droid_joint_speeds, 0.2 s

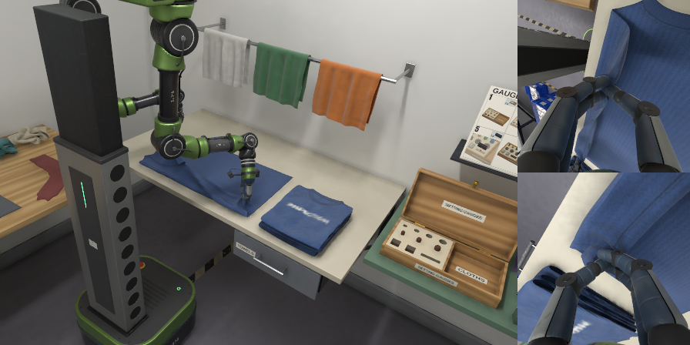R joints 25 -11 94 -38 -97 -70, 303 -398 867, 0 0 -100, 71 71 0, 0, tips 0 2 142, 12 0 144, -12 6 147. L joints -24 -5 103 -11 -88 -151, 360 94 943, -45 2 -89, 88 14 -45, 0, tips 0 9 145, 12 -2 146, -12 -3 146. Torso joints 801. Base. Camera -869 -1091 1854, 74 41 -53, 53 -85 8

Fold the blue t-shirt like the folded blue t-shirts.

[-0.03, 0.13, -0.20, 0.04, -0.02, 0.15, 1.00, 0.000, 0.000, 0.000, 0.000, 0.000, 0.000, 0.000, 0.000, 0.000, 0.12, 0.30, -0.54, 0.07, 0.24, -0.14, 1.00, 0.000, 0.000, 0.000, 0.000, 0.000, 0.000, 0.000, 0.000, 0.000, 0.000, 0.000, 0.000, 0.00]
